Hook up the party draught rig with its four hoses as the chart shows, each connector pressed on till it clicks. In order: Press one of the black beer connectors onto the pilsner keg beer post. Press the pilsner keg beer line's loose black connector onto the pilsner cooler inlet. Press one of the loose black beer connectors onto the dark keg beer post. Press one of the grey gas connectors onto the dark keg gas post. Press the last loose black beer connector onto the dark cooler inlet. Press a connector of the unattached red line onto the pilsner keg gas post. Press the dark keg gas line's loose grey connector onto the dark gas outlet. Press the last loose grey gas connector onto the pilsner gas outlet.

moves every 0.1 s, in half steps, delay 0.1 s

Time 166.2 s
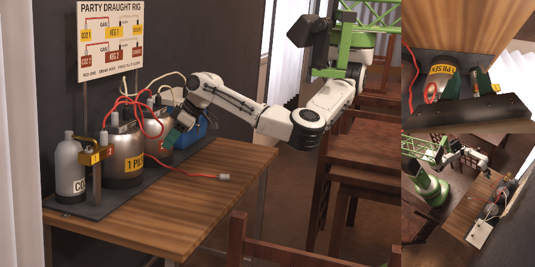C517 R484621609452588505495503400037e576586557

R584548581499496450500
R570550600499496450500e428502551
R561552612499498450500e420510565
R558552615500498452500e421520578
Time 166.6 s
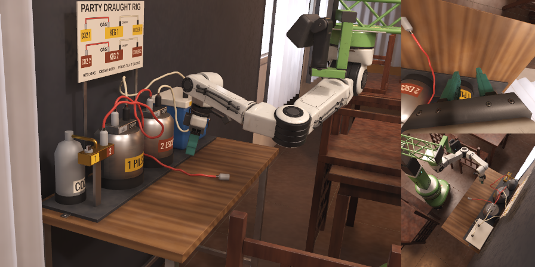C517 R501631626485599503498503400037e567586563

R558550615500496452500e426520583
R556548613499496452500e427506586
R556546613498498454500e436514590
R555546610500498454500e444516593
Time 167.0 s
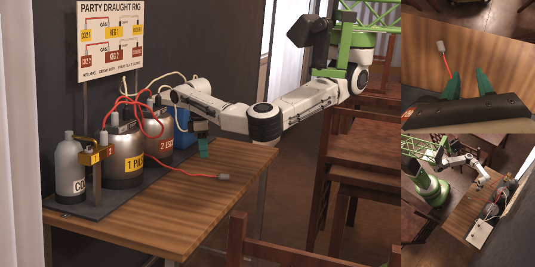C517 R514643653523597502502502400037e548590585

R552550599501498457500e455520589
R542552582500496461500
R529546553500496471500
R515538527501498482500
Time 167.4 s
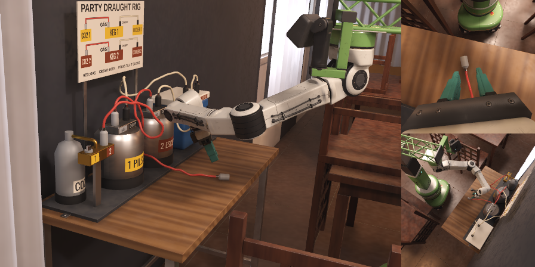C517 R524653670549587502504500400037e542596602

R504522507500500492500
R501510502
R500500500500500500500
hold
